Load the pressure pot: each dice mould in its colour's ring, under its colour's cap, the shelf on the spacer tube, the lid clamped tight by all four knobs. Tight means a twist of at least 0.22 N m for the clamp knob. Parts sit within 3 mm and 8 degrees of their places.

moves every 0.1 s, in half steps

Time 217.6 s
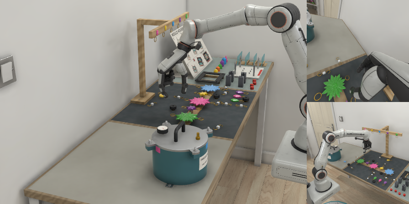C521 R522662693514599495403513479038t521525676i522607678m508562606r486557594l470556585e624571643

R502536623504470521500
R503540607504474519500
R503546578505480515500
R501552547504488511500
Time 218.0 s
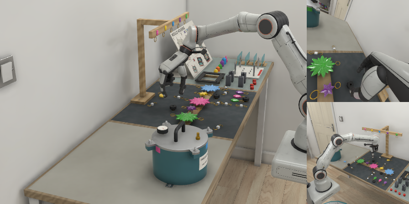C521 R521672714502600499407501462038t521525676i522607678m508562606r486557594l470556585e618581659

R500554518
R502544500
R503522496504500501500
hold
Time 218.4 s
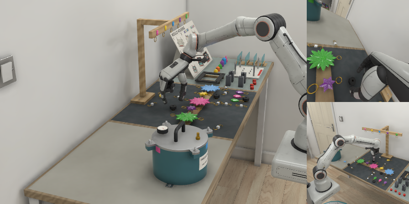C521 R521680716500600500408500462038t521525676i522607678m508562606r486557594l470556585e616584662

R500496498
hold
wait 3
R501498496
hold
